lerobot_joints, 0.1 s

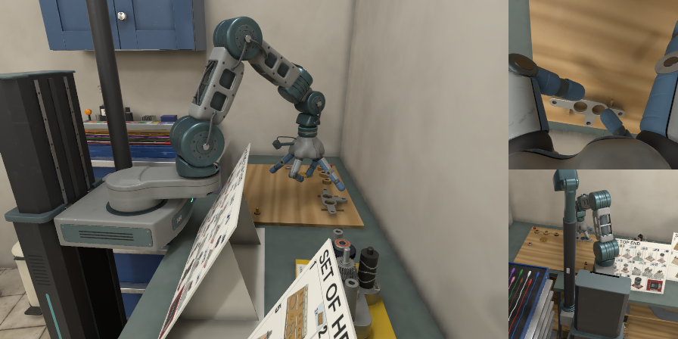R joints -10 -25 19 113 0 47 -24, 512 237 891, 0 0 -100, 51 86 0, 35, tips 0 -27 128, 124 0 138, 0 27 127, -124 0 138. Torso joints 573. Base. Camera 447 -700 1292, -10 93 -36, 99 11 0
{"j1.pos": -10.4, "j2.pos": -25.3, "j3.pos": 19.5, "j4.pos": 113.2, "j5.pos": 0.1, "j6.pos": 47.4, "j7.pos": -23.9, "grip.pos": 22, "thumb_x.pos": 0.0, "thumb_y.pos": -27.3, "thumb_z.pos": 127.8, "index_x.pos": 124.3, "index_y.pos": 0.0, "index_z.pos": 137.9, "middle_x.pos": 0.0, "middle_y.pos": 27.2, "middle_z.pos": 127.5, "ring_x.pos": -124.0, "ring_y.pos": 0.0, "ring_z.pos": 138.2, "t1.pos": 573.3, "forward.pos": 0.0, "left.pos": 0.0, "turn_left.pos": 0.0}

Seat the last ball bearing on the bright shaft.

{"j1.pos": -15.4, "j2.pos": -25.8, "j3.pos": 24.2, "j4.pos": 107.7, "j5.pos": 0.1, "j6.pos": 48.1, "j7.pos": -21.0, "grip.pos": 22, "thumb_x.pos": 0.0, "thumb_y.pos": -28.0, "thumb_z.pos": 128.5, "index_x.pos": 123.8, "index_y.pos": 0.0, "index_z.pos": 137.5, "middle_x.pos": 0.0, "middle_y.pos": 27.5, "middle_z.pos": 127.3, "ring_x.pos": -123.9, "ring_y.pos": 0.0, "ring_z.pos": 137.6, "t1.pos": 573.3, "forward.pos": 0.0, "left.pos": 0.0, "turn_left.pos": 0.0}
